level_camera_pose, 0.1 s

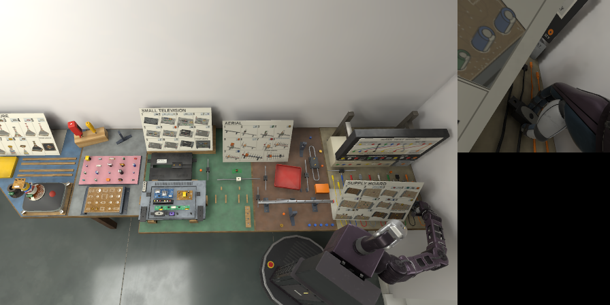R 1138 1693 454, 4 99 9, 39 -10 92, 24, tips 12 19 104, 20 56 105, 5 55 105, -8 34 55, -18 33 50. Base. Camera 2472, 1 90 43, 100 -1 0
R785923363504599509539490592024t500500500i500500500m500500500r500500500l500500500 B500500500

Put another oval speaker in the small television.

R785923363504599509539490592007t502516496i499492498m500492497r500500497l500500498
